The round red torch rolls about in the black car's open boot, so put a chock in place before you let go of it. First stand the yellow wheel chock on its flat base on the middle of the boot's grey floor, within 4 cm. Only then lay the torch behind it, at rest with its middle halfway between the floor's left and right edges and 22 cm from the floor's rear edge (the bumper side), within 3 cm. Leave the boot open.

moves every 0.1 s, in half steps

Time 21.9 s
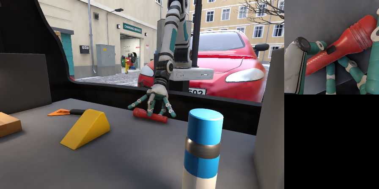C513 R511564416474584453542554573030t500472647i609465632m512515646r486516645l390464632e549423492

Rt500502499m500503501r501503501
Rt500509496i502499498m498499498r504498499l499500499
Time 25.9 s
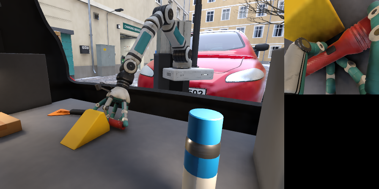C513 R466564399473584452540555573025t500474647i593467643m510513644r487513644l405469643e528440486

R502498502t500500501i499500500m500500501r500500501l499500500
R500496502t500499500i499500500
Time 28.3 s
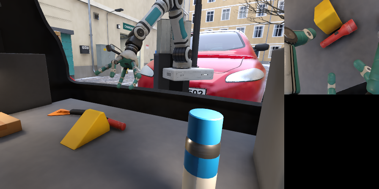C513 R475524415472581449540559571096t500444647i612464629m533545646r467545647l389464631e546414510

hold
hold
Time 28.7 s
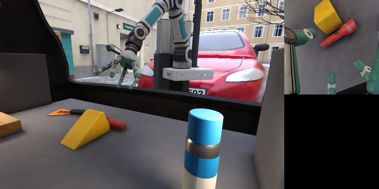C513 R475524415472581449540559571096t500444647i612464629m533545646r467545647l389464631e546414510

done
